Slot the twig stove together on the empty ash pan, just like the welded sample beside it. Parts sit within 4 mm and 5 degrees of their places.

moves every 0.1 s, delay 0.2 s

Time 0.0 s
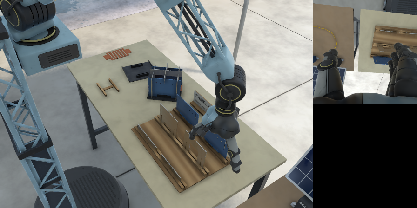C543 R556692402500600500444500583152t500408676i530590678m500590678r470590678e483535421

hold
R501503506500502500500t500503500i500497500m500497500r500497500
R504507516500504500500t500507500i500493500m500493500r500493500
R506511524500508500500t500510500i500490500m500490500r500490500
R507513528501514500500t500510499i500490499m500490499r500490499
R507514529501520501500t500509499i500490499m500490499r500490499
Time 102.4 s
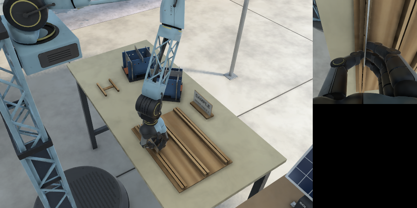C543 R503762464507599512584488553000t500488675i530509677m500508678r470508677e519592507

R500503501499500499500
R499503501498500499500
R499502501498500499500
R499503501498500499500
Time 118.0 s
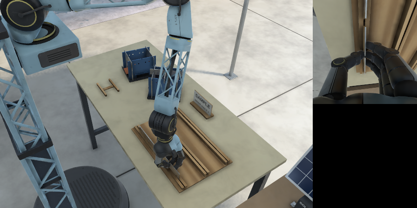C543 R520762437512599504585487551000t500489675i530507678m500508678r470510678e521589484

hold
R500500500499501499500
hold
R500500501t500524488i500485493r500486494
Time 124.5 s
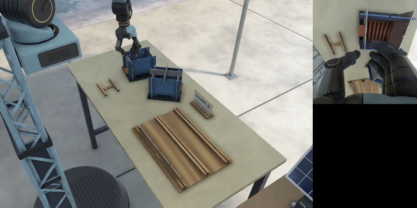C543 R464727609507600502592493537024t500475675i530523678m500523678r470523678e445545583

R498515507501500500500
hold
R501500499
hold
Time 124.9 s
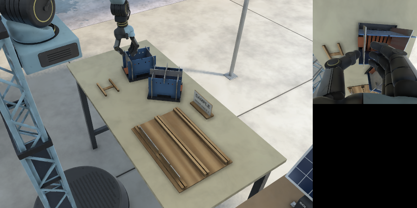C543 R461733618507600502593493537024t500475675i530523678m500523678r470523678e440553589

hold
hold
hold
hold
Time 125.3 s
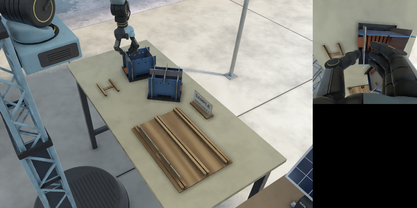C543 R461733618507600503593492537024t500475675i530523678m500523678r470523678e440553589

R501500500
hold
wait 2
R500506499t500503500i500497500m500497500r500497500
R501512499t500504500i500495500m500496500r500496500
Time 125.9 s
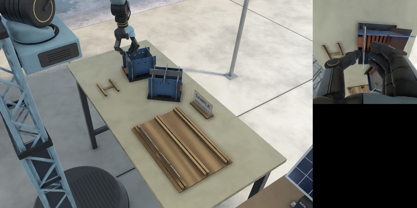C543 R461733618507600503593492537024t500475675i530523678m500523678r470523678e441553588

R501516499m500496500r500496500
R501516500t500504500i500495500m500496500r500496500
R500516499t500504500i500495500m500496500r500496500
R500515500t500504500i500495500m500496500r500496500
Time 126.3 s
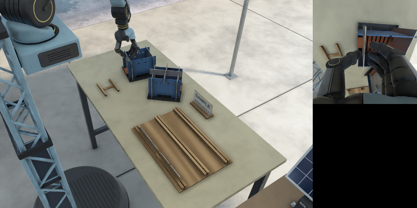C543 R462738618507600503593492537018t500478675i530519678m500519678r470520678e441557590

R500509501t500504500i500495500m500495500r500496500
Rt500504500i500495500m500495500r500496500
Rt500504500i500495500m500495500r500496500
R500499499t500504500i500495500m500495500r500495500
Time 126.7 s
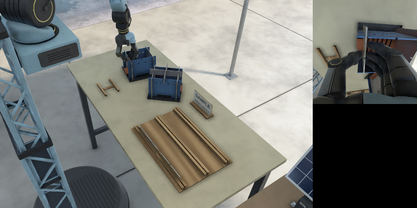C543 R462744618507600503593493537009t500482675i530514678m500515678r470515678e442563592

Rt500504500i500496500m500495500r500495500
Rt500499500i500499499r500495500
Rt500504498i500497498m500498499r500499499
Rt500514493i500492496m500494496r500495497
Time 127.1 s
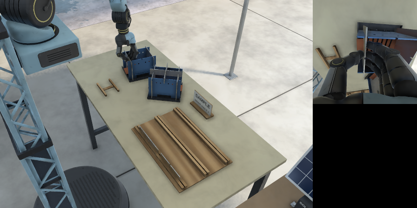C543 R462743618507600503593492537000t500486676i530509679m500509678r470510678e442562592

Rt500523488i500487495m500489494r500491495
Rt500524487i500486494m500488494r500489495
Rt500523488
hold
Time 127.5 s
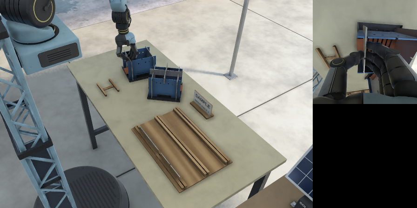C543 R462744618507600503593492537000t500487675i530508677m500508677r470509677e442563592

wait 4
R500498500
hold
hold
hold
R499499499500500499500
R499499499501501497500
R499497500501500497500
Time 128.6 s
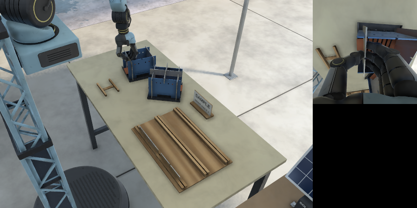C543 R462743618507600503593492537000t500488674i530508678m500508677r470508677e442562592

R499494500500500498500
R500491499
R500489499
R500486499
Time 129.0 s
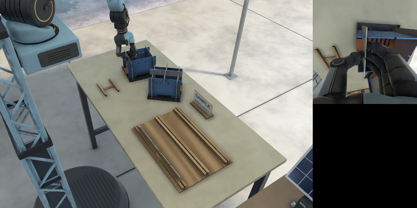C543 R461742618511599504593489536000t500488674i530508678m500508677r470509677e437562594

R500481500
R500476500
R500475499
R500476499
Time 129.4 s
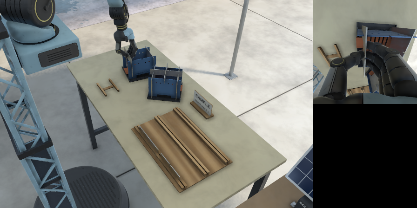C543 R461736618511599504592489536000t500488674i530508678m500508677r470509677e436556592

R500476500
R500473500
R500470500e499475486
R500468500e499474485
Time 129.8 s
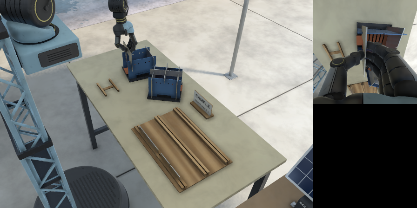C543 R461726618511599504592489536000t500488674i530508678m500508677r470509677e435547588

R500468500e498474484
R500472500e498478486
R500478500e498483489
R500487500e499490494
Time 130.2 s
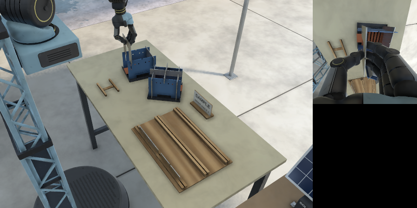C543 R461713618511599504592489536000t500488674i530508678m500508677r470509677e434536582

Re500497498
hold
hold
hold
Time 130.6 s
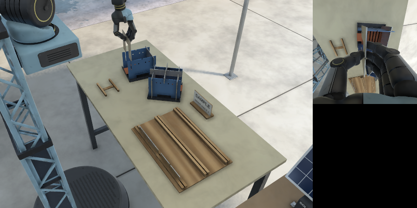C543 R461708618511599504592489536000t500488674i530508678m500508677r470509677e433532579

hold
R502491496
R505483490
R510478477
R516479465500499500500
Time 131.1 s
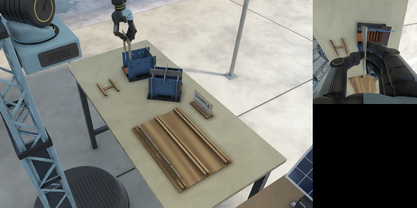C543 R462707618511599503592489536000t500488674i530508678m500508677r470509677e433531578

R521482455
R524486449499498499500
R525489446499498499500t500522489m500487494r500488494
R525491446499498500500
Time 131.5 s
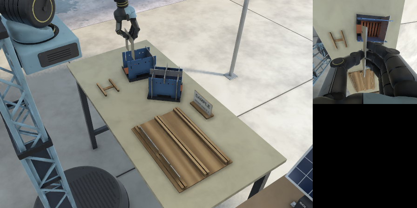C543 R468699604511599504592488537000t500488674i530508678m500508677r470509677e438522569

R526493445499498500500
R526495444499498500500
R525496445499498500500
R525497446499498500500
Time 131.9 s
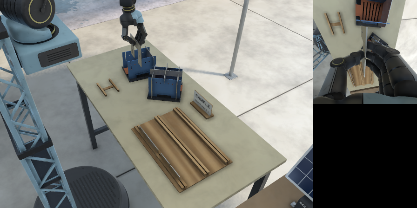C543 R479696581512599504591488540000t500488674i530508678m500508677r470509677e447516557

R526498445499498499500
R526499445499498499500
R524502446499498500500
R525506446499498500500
